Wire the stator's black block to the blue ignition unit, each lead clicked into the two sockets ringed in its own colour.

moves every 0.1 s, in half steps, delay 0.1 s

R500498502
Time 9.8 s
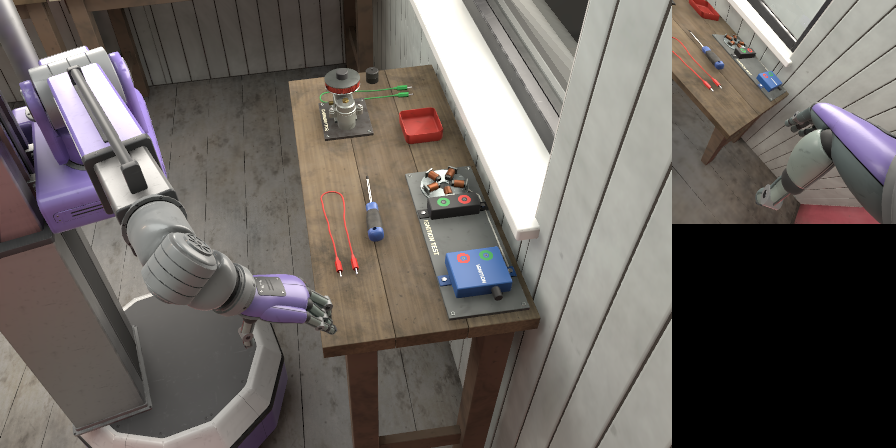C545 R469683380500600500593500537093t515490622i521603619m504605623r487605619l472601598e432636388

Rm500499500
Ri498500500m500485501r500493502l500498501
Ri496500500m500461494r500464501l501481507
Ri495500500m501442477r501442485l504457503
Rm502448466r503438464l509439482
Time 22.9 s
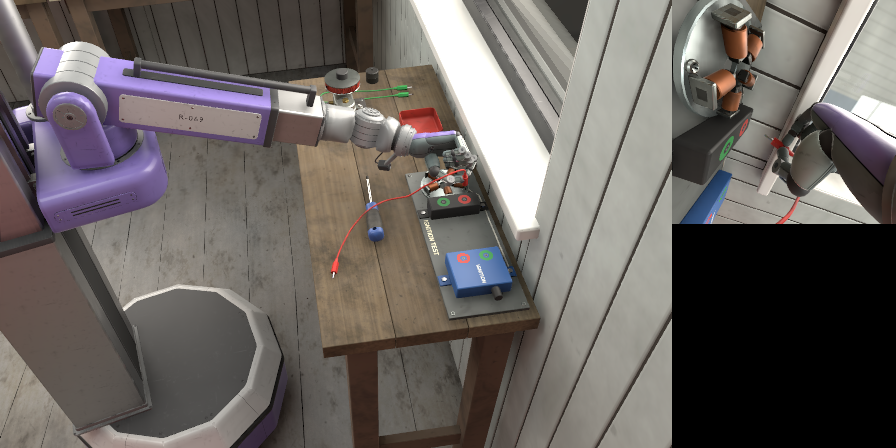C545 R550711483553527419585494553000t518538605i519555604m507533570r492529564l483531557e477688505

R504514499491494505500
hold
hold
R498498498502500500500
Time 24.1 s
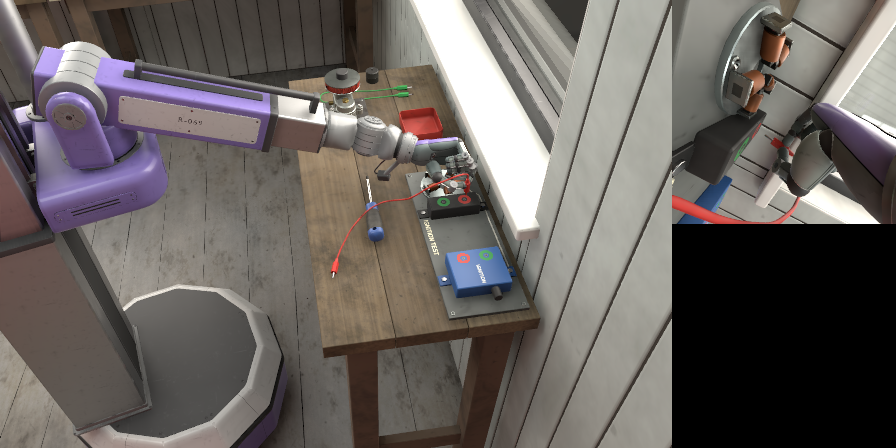C545 R551714483555524420582500557000t518538605i519555604m507533570r492529564l483531557e478690504

R498498500t503523478
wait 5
R498506498
R496512499
R496512499
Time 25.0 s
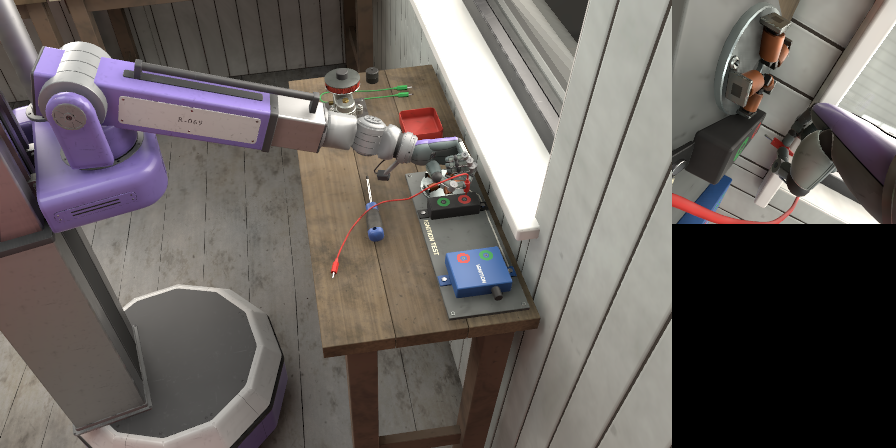C545 R551715483555524420582500557000t519538605i519555604m507533570r492529564l483531557e477691504

R496510499
R498508500
R500506500
R500506500
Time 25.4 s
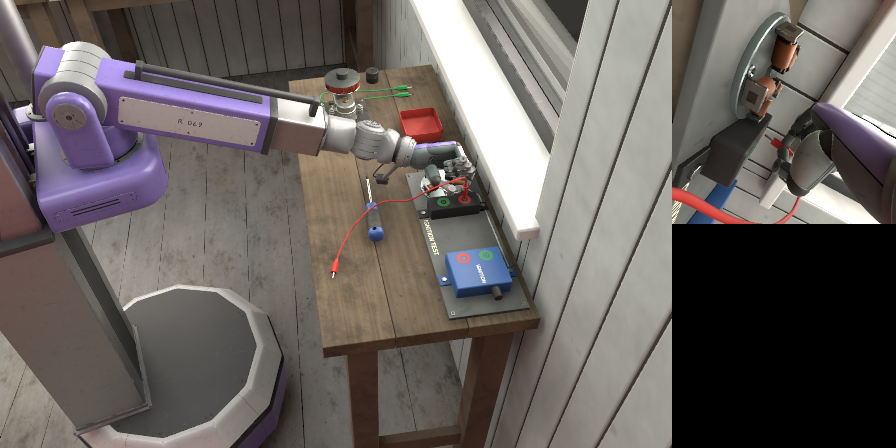C545 R551717483555524420582500557000t519538605i519555604m507533570r492529564l483531557e477692504

R500506500
R501506504t502523477i503483489
R501504506
R501504504
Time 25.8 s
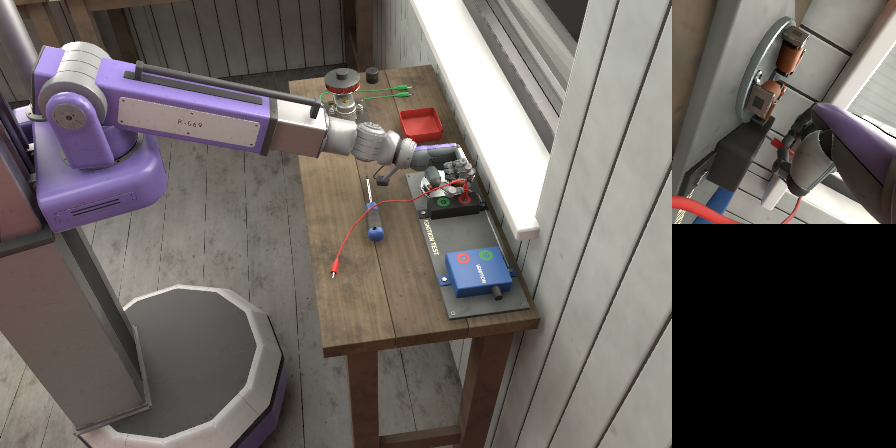C545 R551718484555524420583500556000t518539604i519556604m507533570r492529564l483531557e478693505

R500502502
hold
hold
hold
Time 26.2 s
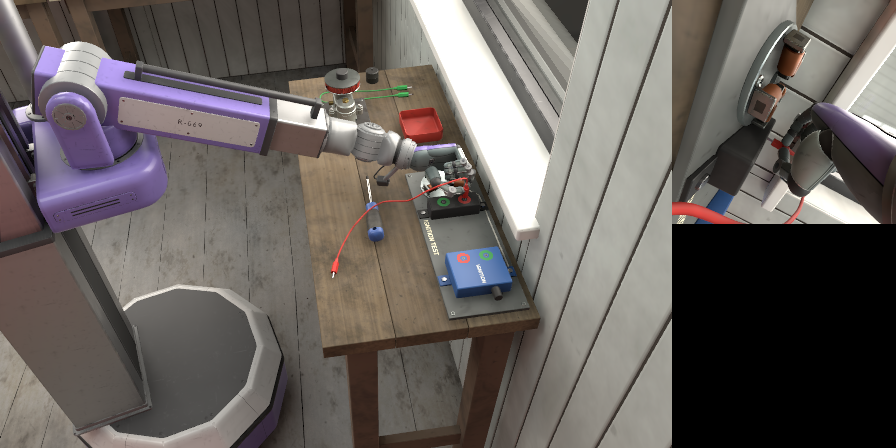C545 R551718484555524420583500556000t517539604i520556604m507533570r492529564l483531557e478694505

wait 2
R500506502
R500510502
R500514502
R500514502
R500516500
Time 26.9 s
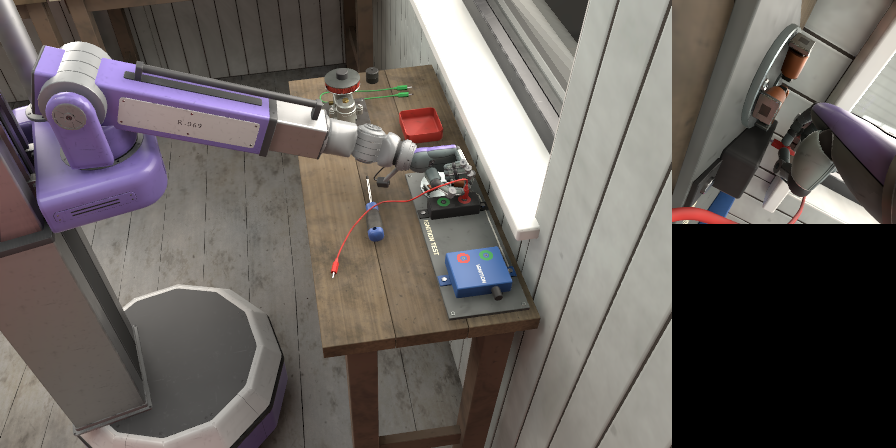C545 R551720484555524420583500556000t516539604i520556605m507533570r492529564l483531557e478695505

R500518500
R500514500
hold
R502506500
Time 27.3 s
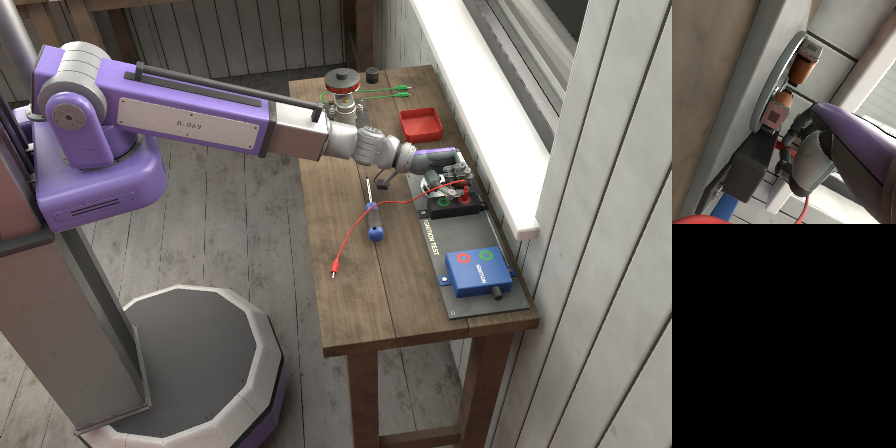C545 R551721484555524420583500557000t515539604i520556605m507533570r492529564l483531557e478696505

R502500500
R502496500
R500494500
R500494500
